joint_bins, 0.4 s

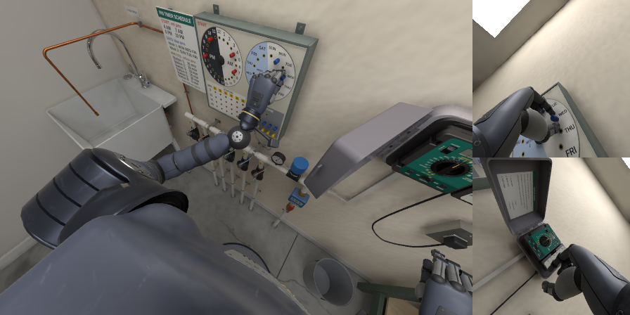R joints -49 29 11 133 43 23 -37, 385 -310 1084, 94 -13 -32, 35 31 88, 11, tips 15 28 125, 16 64 125, 6 44 75, -10 40 66, -21 39 60. L joints 13 37 -27 121 98 39 -77, 573 209 1258, 100 -2 0, 0 0 -100, 6, tips 15 -31 124, 16 -60 125, 7 -45 62, -10 -42 56, -22 -42 51. Torso joints 816. Base. Head 36 55. Camera 109 42 1516, 46 34 -82, 59 -81 0

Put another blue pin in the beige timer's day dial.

128 128 128 128 128 128 128 28 128 128 128 128 128 128 128 128 128 128 128 128 128 128 128 125 129 129 132 128 129 127 28 128 128 128 128 126 128 128 129 134 128 129 132 128 130 133 128 128 128 128 128 128
